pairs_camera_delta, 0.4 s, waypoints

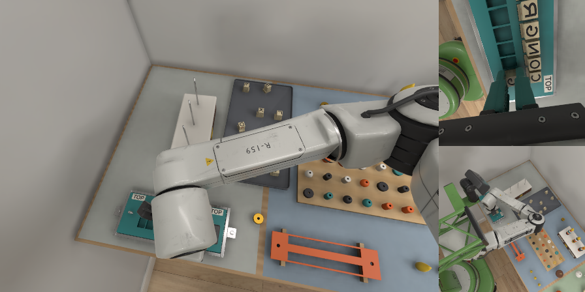R -46 198 467, 0 43 90, 18 -89 43, 15. Base. Head 11 64. Camera 1350, 0 -43 -90

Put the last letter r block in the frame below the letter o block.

position x=+0 y=+0 z=+0 rotation rx=+0.1 ry=+0.0 rz=+0.0 grip=+15 | base forward=+0 left=+0 turn_left=+0.0 | head pan=+0.2 tilt=-0.1
